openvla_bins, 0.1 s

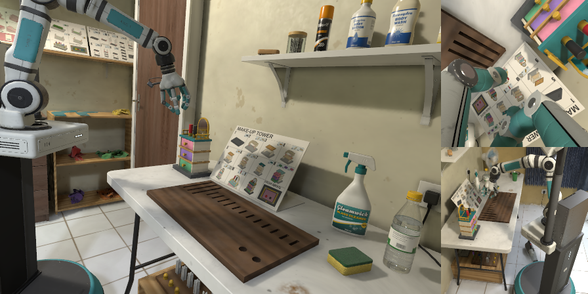R -179 -170 1104, 21 90 38, 89 -34 31, 37, tips 0 -26 147, -20 7 93, 15 22 146, -15 21 146, -97 -31 140. Base. Camera 1153, 10 -97 -20

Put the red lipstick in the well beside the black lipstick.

done
